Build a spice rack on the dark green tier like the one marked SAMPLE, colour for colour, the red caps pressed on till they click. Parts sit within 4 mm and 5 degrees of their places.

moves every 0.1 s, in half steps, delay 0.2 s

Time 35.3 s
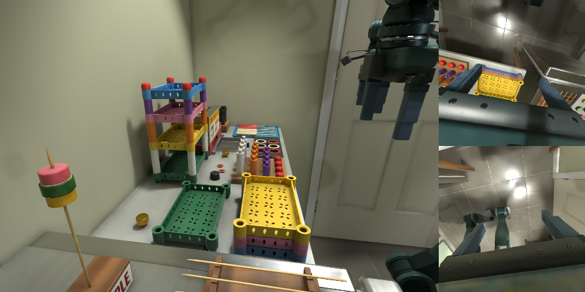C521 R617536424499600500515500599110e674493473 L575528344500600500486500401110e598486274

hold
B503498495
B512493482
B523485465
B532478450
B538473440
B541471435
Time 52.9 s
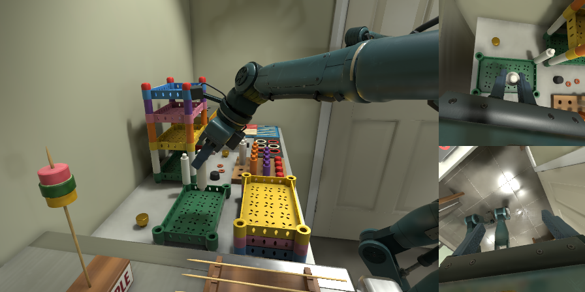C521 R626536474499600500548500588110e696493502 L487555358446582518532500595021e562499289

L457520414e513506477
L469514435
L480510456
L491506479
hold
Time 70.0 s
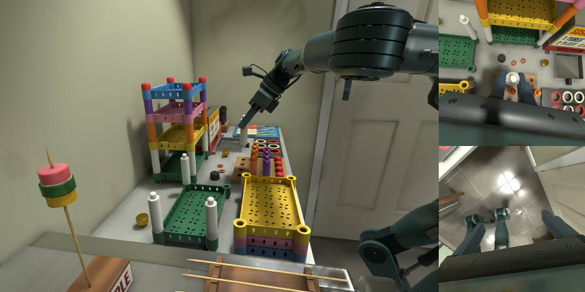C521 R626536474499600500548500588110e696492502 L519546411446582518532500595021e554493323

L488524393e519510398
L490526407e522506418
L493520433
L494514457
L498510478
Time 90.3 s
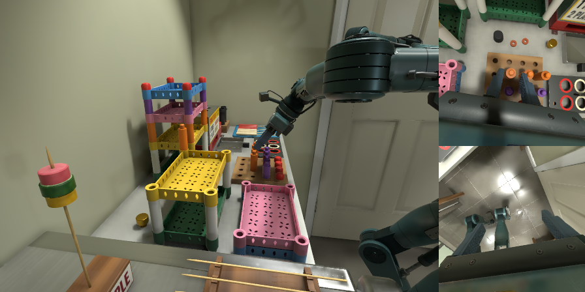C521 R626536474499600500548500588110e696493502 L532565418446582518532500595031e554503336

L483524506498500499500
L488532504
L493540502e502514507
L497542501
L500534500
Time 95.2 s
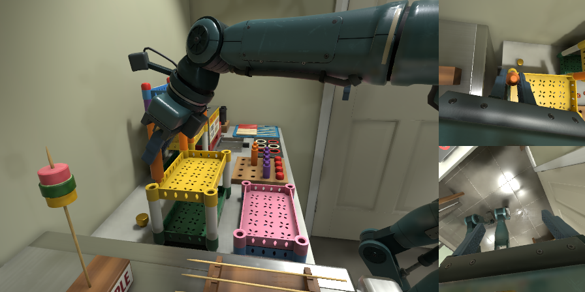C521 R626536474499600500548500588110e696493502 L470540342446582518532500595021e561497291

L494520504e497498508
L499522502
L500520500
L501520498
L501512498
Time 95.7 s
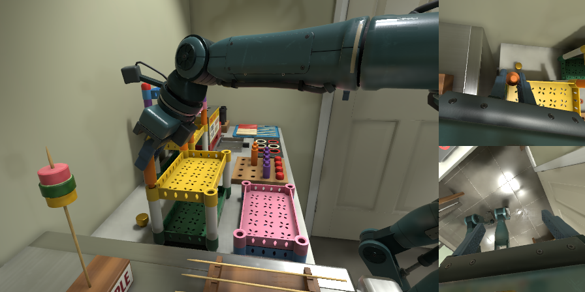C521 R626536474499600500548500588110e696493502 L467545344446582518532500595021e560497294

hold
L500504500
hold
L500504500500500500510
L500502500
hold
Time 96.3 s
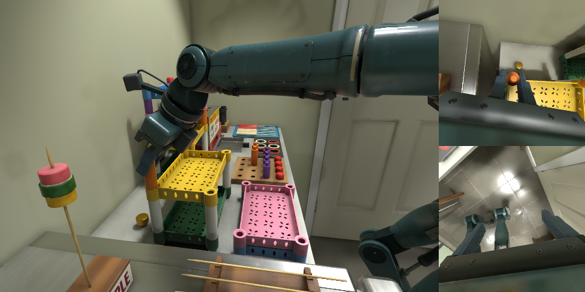C521 R626536474499600500548500588110e696493502 L467547344446582518532500595021e560498294

hold
L500494500
L507482498
L518468496
L538450501
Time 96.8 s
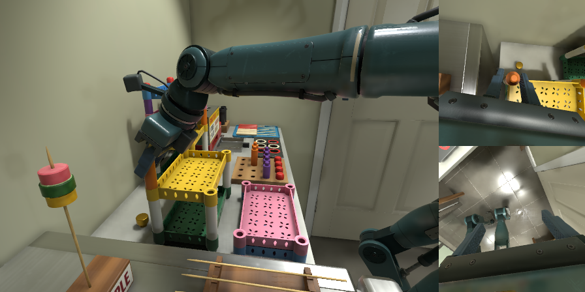C521 R626536474499600500548500588110e696493502 L467546344446582518532500595031e560497293

L558440511
L577444533
L591456553
L595474571
L591492583
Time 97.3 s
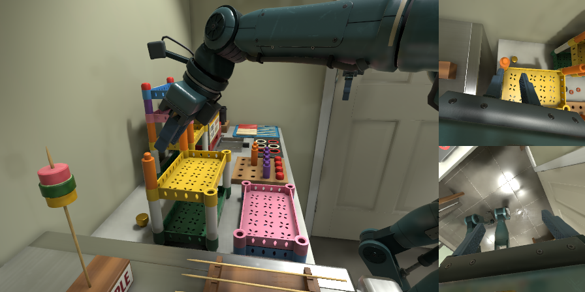C521 R626536474499600500548500588110e696493502 L482533349445582518532500595031e565493285

L580512594e484486532
L571530597e476488549
L563544600e471496562
L557554600e469504572
L552556600e470508581
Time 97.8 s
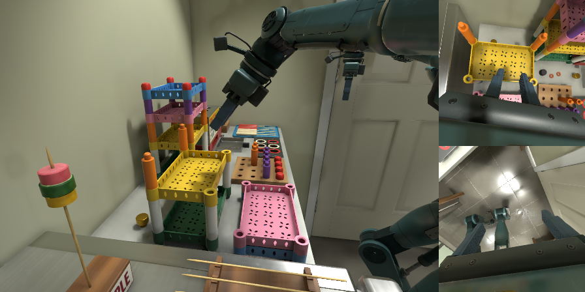C521 R626536474499600500548500588110e696493502 L505534372445582518531501595031e560490295

L552554600e474510588
L552554600
L552554600
L552554600
L551554600
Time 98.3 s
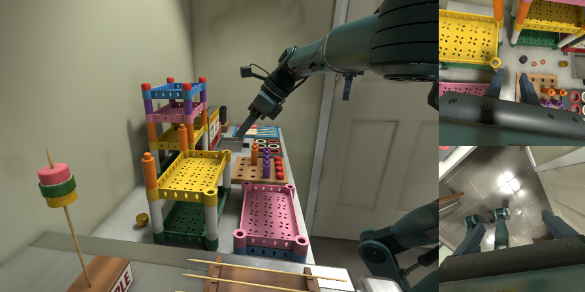C521 R626536474499600500548500588110e696493502 L519550400445582517531501595031e554494319

L549552593e506524600
L546546583e512518590
L534532564
L521522542
L510510519
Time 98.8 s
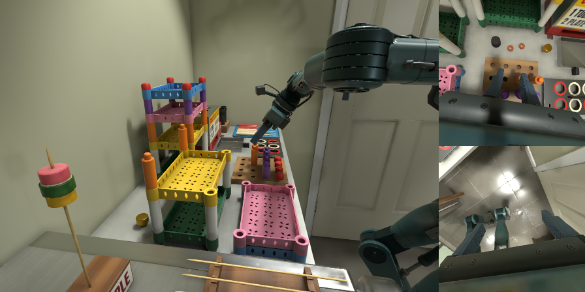C521 R626536474499600500548500588110e696493502 L532563425446582518532501595031e556501344

hold
L500500500
hold
L497502501
L490506503
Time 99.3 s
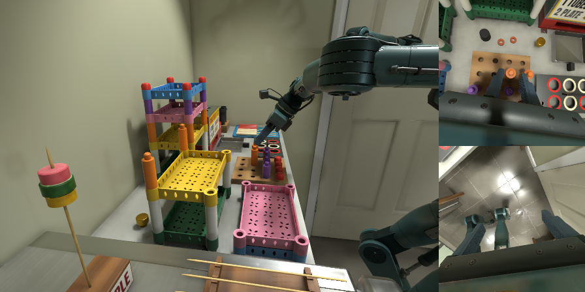C521 R626536474499600500548500588110e696493502 L534565429445582518532500595031e556502347

L483512505
L483522505
L488532504
L493540502
L497542501
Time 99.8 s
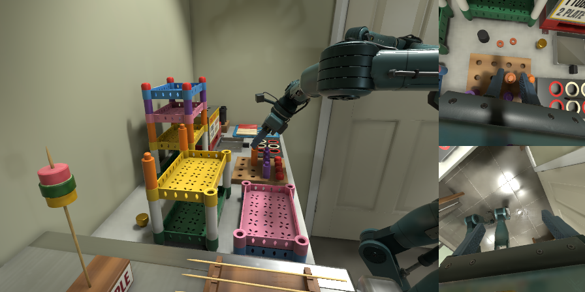C521 R626536474499600500548500588110e696493502 L531570430446582518532501595031e557505348

L502534501
L500522500500500500469
L500510500
hold
L500500500
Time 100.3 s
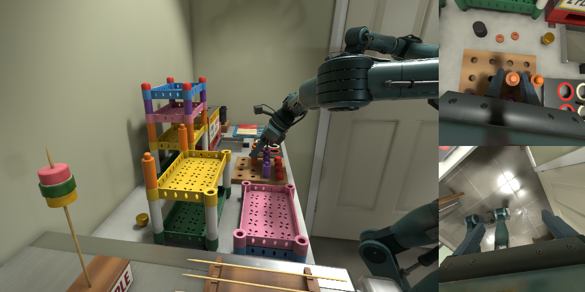C521 R626536474499600500548500588110e696493502 L530578430446582518532501595031e557509349

hold
L500500500
hold
hold
hold
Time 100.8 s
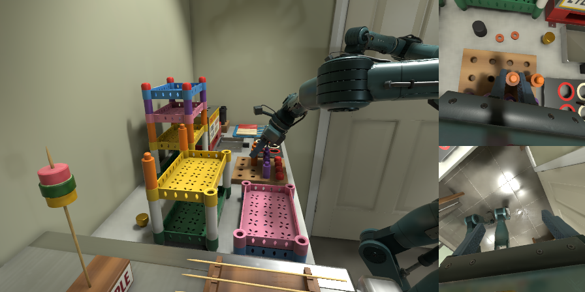C521 R626536474499600500548500588110e696493502 L530578430446582518532501595021e557509349

hold
L500496500
L500484500
L499468497
L498454489
L495448475
L485454448
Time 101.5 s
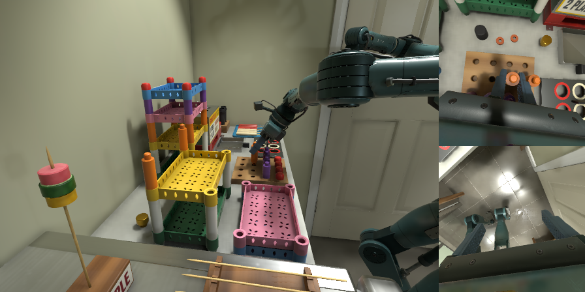C521 R626536474499600500548500588110e696493502 L530571429446582518532501595021e556506347

L478466421e485470420
L474470403e489470404
L472468396
L471468393
L470468391
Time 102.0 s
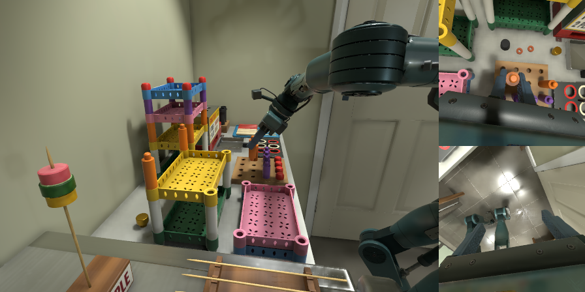C521 R626536474499600500548500588110e696494502 L525561407446582518532500595021e553498325

L472470392e520482394
L471468393
L472468392
L472470392
L469468393
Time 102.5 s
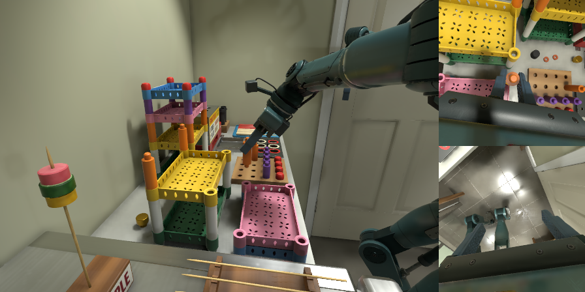C521 R626536474499600500548500588110e696493502 L517552378446582518532500595021e560495295

L471468393
L471468393
L471470393
L473470400
L477474413
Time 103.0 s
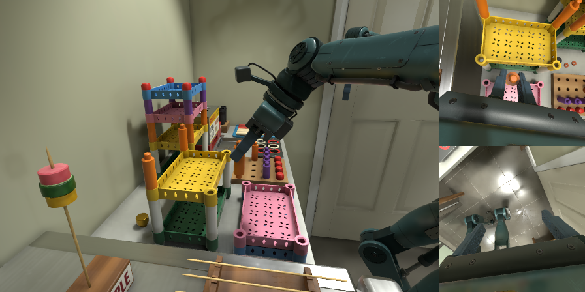C521 R626536474499600500548500588110e696493502 L509543348446582518532500595021e574498272

L482480434
L488488457
L494494481
hold
L500500500
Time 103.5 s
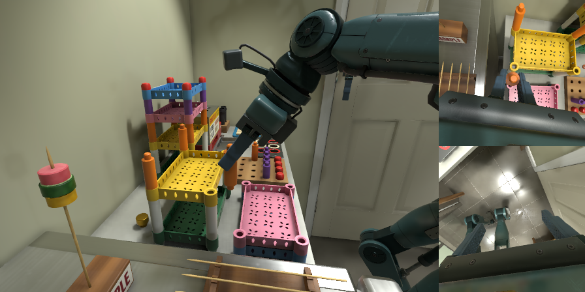C521 R626536474499600500548500588110e696493502 L505539333446582518532500595021e582500265

hold
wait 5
L488502510
L473502522
L464506527e470484529
L464512527
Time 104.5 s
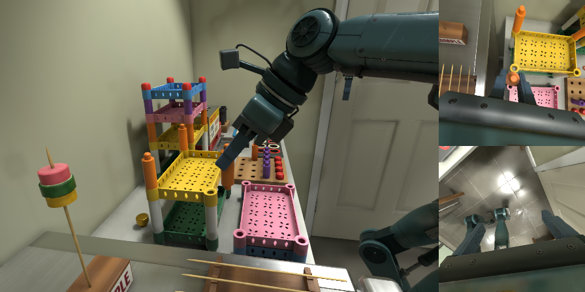C521 R626536474499600500548500588110e696493502 L502539335446582518532500595021e579499267

L474514518
L486520510
L494520504
L499520502
L500520500
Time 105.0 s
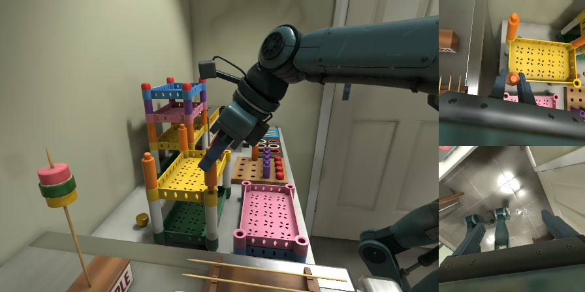C521 R626536474499600500548500588110e696493502 L496544339446582518532500595021e574497272

L501520498
L500512500
L500504500
hold
hold
L500504500501500498510
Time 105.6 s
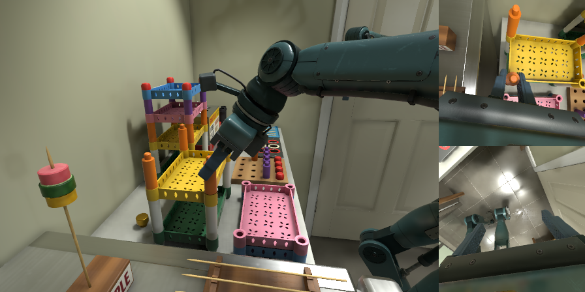C521 R626536474499600500548500588110e696493502 L496547339446582518532500595021e574498272

hold
L500502500
L500494500
L505482498
L510468497
L519448501
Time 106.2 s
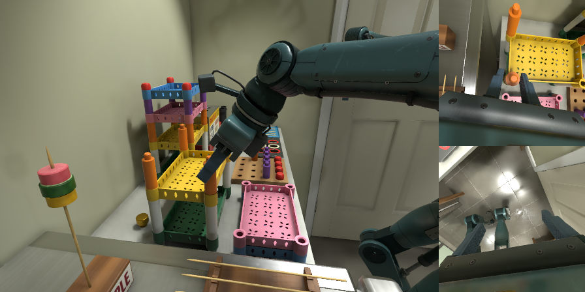C521 R626536474499600500548500588110e696493502 L496546339446583518532500595031e575498272

L530436507
L533448525
L534472547
L532500574e474480531
L534522593
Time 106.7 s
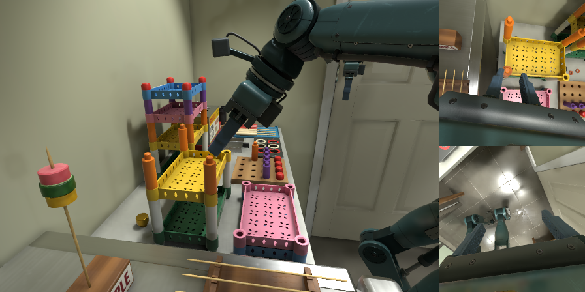C521 R626536474499600500548500588110e696493502 L503533343446582518532500595031e575496272

L535532602
L536538605
L535538607
L535538607e457490587
L535538607
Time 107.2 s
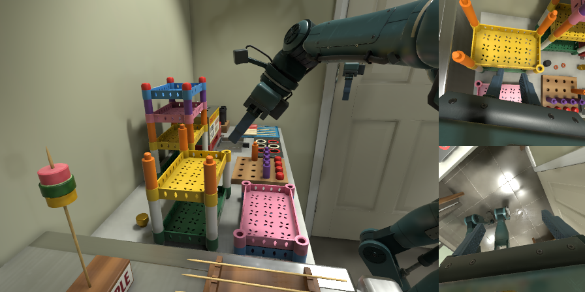C521 R626536474499600500548500588110e696493502 L513540369446582518531500595031e563492290

L536536605
L536538605
L536538605
L536538605e488510607
L535536607
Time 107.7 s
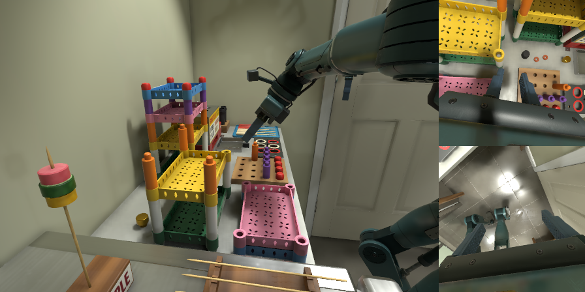C521 R626536474499600500548500588110e696493502 L522551398446582518531500595031e554494317

L535536607
L536536605
L533534595
L528530585
L521522563
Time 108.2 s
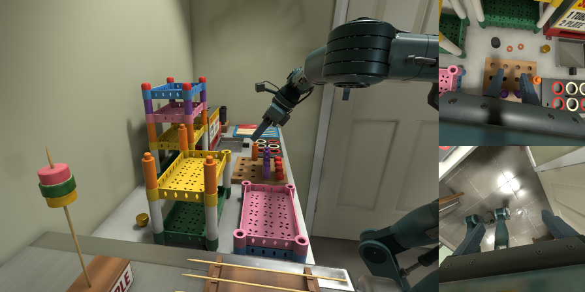C521 R626536474499600500548500588110e696493502 L532561427446582518531500595031e556500347

L514514542
L506506519
hold
hold
hold
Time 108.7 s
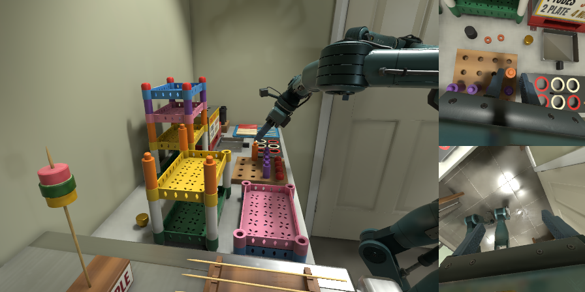C521 R626536474499600500548500588110e696493502 L536565439446582518532500595031e560503357

hold
L490506503
L483514506499500502500
L483524506
L488532504
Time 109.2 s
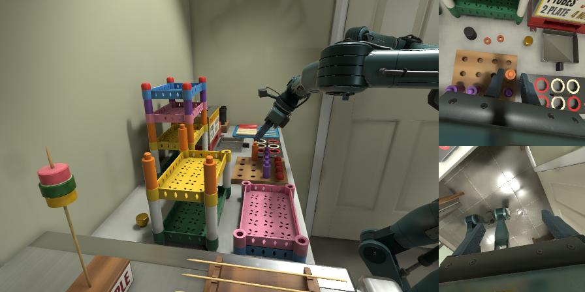C521 R626536474499600500548500588110e696493502 L534567440446582518531500595031e560504357

L493538502
L500542500
L500534500e503514503
L500522500500500500469e503506503
L500510500e502502505
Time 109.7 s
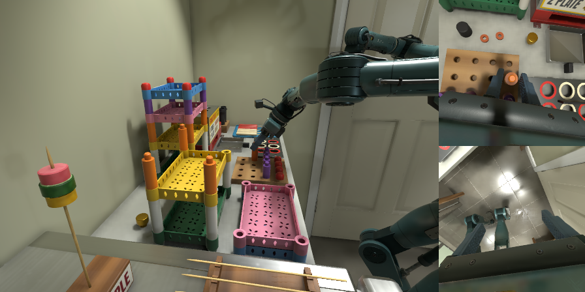C521 R626536474499600500548500588110e696493502 L532576440445582518532501595031e561509359

hold
hold
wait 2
L500498500
L500486500
L499468497
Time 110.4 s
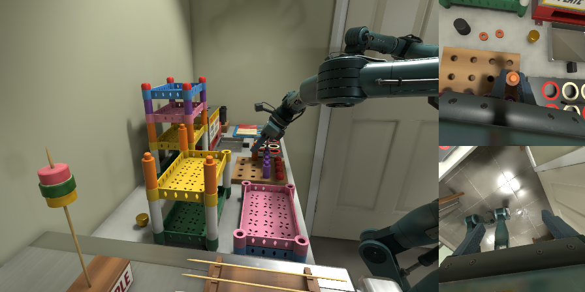C521 R626536474499600500548500588110e696493502 L532577440445582517532501595021e561509359

L496450488
L491440473
L483442447
L473450422
L469454405
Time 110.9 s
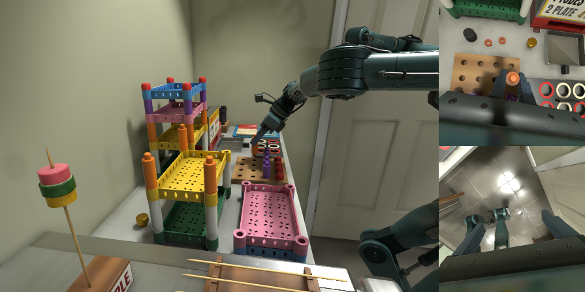C521 R626536475499600500548500588110e696493502 L531566436445582518532501595021e558502351

L469452399e482464398
L469450399e491462397
L467450398
L465452398
L467452400
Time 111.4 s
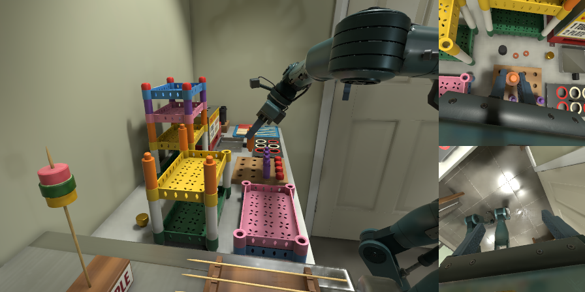C521 R626536474499600500548500588110e696493502 L523553410445582518532500595021e554493323

L470454408
L475460418
L480470439
L487482461
L492492482
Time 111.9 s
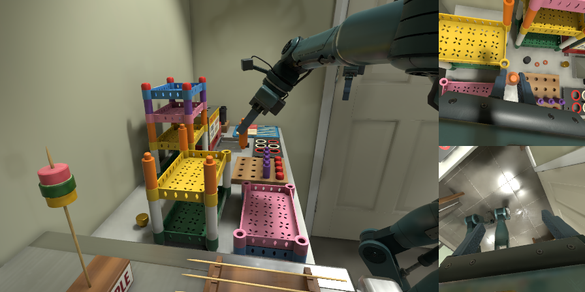C521 R626536474499600500548500588110e696493502 L515541385446582518532500595021e558491300

L498498495
hold
hold
L486500510e497490514
L473502520
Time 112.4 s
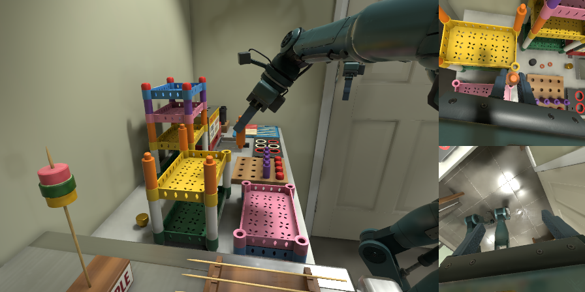C521 R626536474499600500548500588110e696493502 L514539381446582518532501595021e559490298

L465506525
L464510527
L473514520
L486518510
L495520502
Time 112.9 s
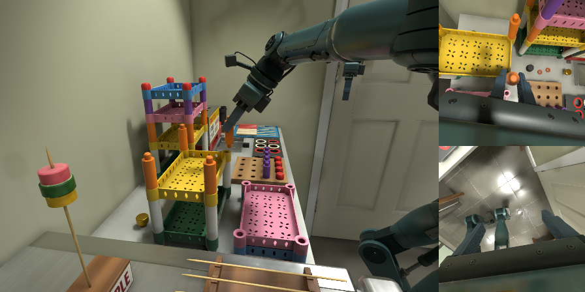C521 R626536474499600500548500588110e696493502 L506541387446582517532501595021e557490306

L499522502
L500522500
L500518500
L500512500
hold
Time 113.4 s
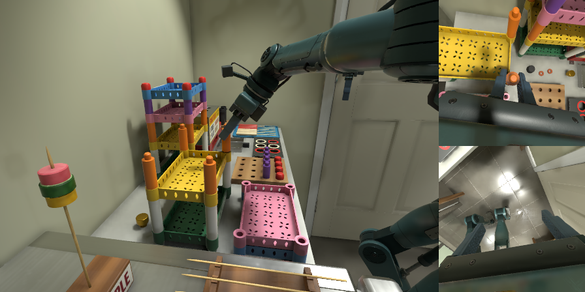C521 R626536474499600500548500588110e696493502 L505546388446582518531501595021e556493307

hold
L500502500501500498510
hold
hold
L500496500
L500484500
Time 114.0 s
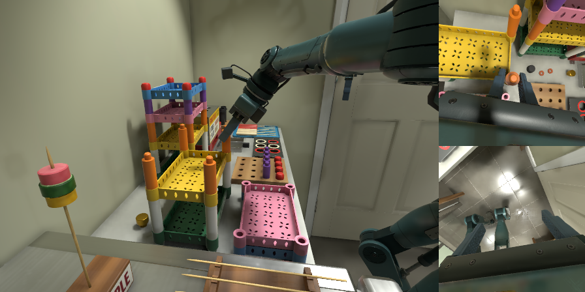C521 R626536474499600500548500588110e696493502 L505547388446582518532500595031e556493307

L501468498
L502454494
L505448487500500500485
L510468472500498500500
L516496457500496500500
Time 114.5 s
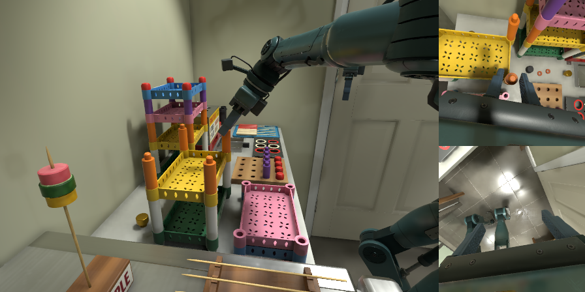C521 R626536474499600500548500588110e696493502 L505539387446582518532500595031e557490305

L524528441500494500500e518506445
L529550428500494500500
L532562418500494500500
L534568414498494499500
L534568414500492500500
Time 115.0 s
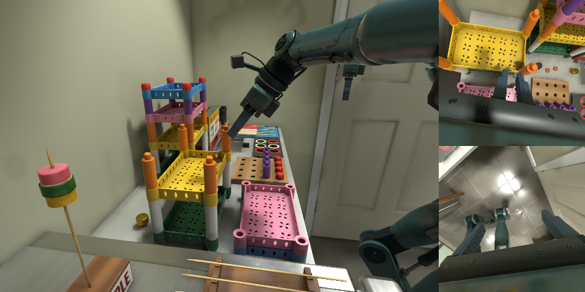C521 R626536474499600500548500588110e696493502 L511544372445582516527500596016e563493289

L534566414500492500500
L535564413500494500500
L534564414500494500500
L531560422499494497500
L528554431499494497500
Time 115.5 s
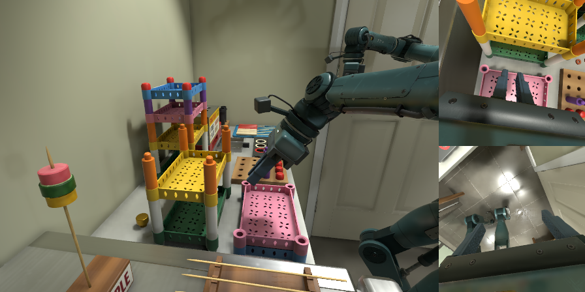C521 R626536474499600500548500588110e696493502 L521562348444582512521500598016e576502270

L521540450500496500500
L514526467
L506512483500498500500
hold
hold
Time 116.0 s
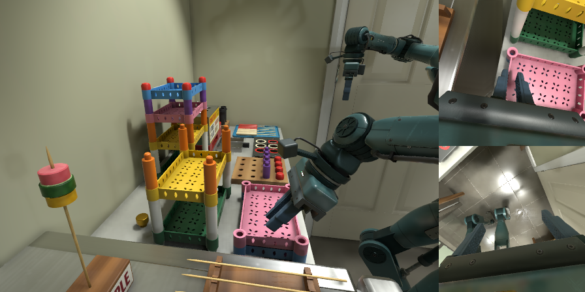C521 R626536474499600500548500588110e696493502 L527573334444582510518500598016e585504262

hold
hold
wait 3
L493506502
L489514502
L491520501
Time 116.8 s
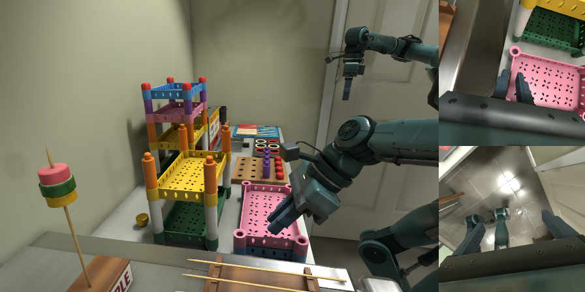C521 R626536474499600500548500588110e696493502 L526573334444582510517500599016e585504263

L495524502
L497530501
L498532499
L500526500
L500516500500500500484
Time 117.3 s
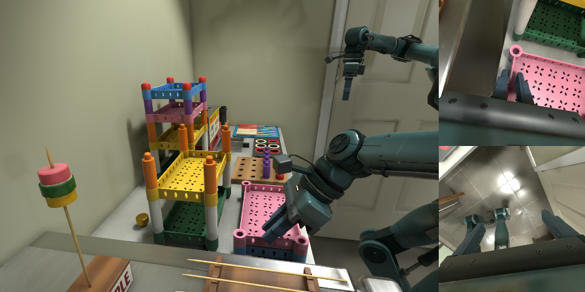C521 R626536474499600500548500588110e696493502 L525580334444582510517500599016e582505265

L500508500
hold
L500500500
hold
hold
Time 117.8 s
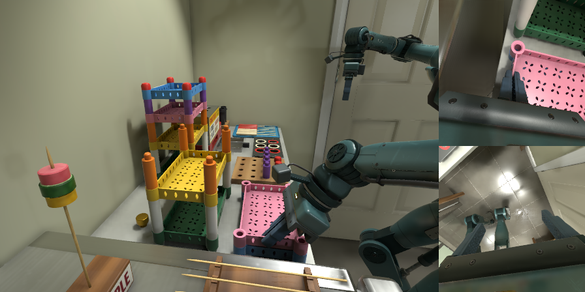C521 R626536474499600500548500588110e696493502 L525583334444582510517500599002e581506266

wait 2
L500498500
L500482500
L500460500
L500432500
L500406500
L500388500
L499380502500500500500
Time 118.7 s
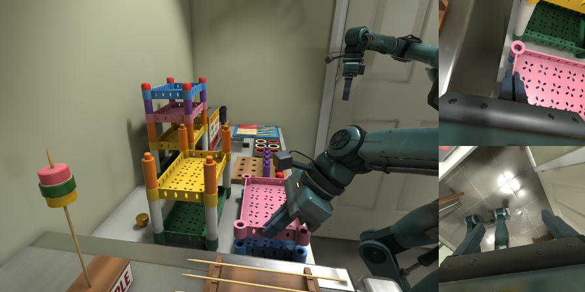C521 R626536474499600500548500588110e696493502 L525572334444582509517500599002e585504262

L495378502
L489378502
L475384504
Re501500498 L459396506e470472523
L440426512e463468531
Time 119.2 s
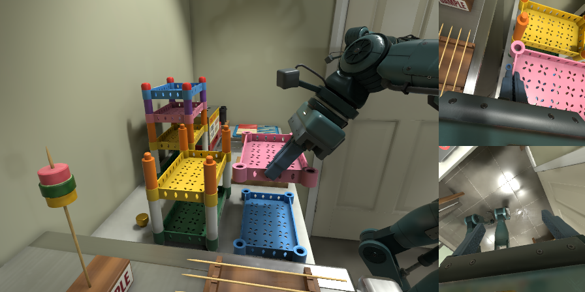C521 R626536474499600500548500588110e696493502 L523539334444582510517500598002e585501262

L425456513e462474535
L415498516e463480536
L413524515e466490534
L432528511
L457526507
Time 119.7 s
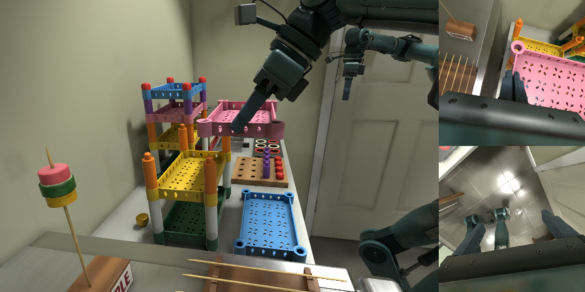C521 R626536474499600500548500588110e696493502 L504527338445583509517501599002e575494272

L480514503
hold
hold
hold
hold
